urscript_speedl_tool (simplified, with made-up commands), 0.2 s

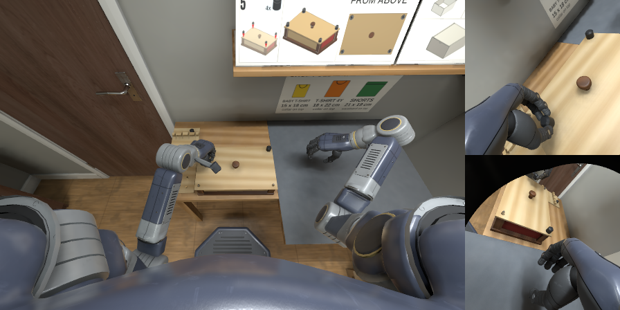R 336 576 317, 0 100 0, -92 0 38, 42, tips 15 18 124, 21 75 126, 4 76 126, -13 76 122, -27 78 110. L -96 587 310, 0 100 0, -35 0 -94, 14, tips 16 -31 124, 24 -60 125, 6 -60 126, -10 -43 56, -22 -42 51. Base. Head 0 60. Camera 724, 0 87 50, 100 0 0

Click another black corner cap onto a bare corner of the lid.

right: speedl(in_tool([0.000, 0.000, 0.000, 0.00, 0.00, 0.00]), a=5)
right: rq_move(142)
right: set_thumb([0.000, 0.000, 0.000])
right: set_index([0.000, 0.000, 0.000])
right: set_middle([0.000, 0.000, 0.000])
right: set_ring([0.000, 0.000, 0.000])
right: set_little([0.000, 0.000, 0.000])
left: speedl(in_tool([0.111, -0.006, -0.013, -0.01, -0.01, 0.11]), a=5)
left: rq_move(255)
left: set_thumb([0.000, 0.000, 0.000])
left: set_index([0.000, 0.000, 0.000])
left: set_middle([-0.003, 0.005, -0.004])
left: set_ring([0.000, 0.000, 0.000])
left: set_little([0.000, 0.000, 0.000])
set_base([0.000, 0.000, 0.00])
set_head([0.00, 0.00])
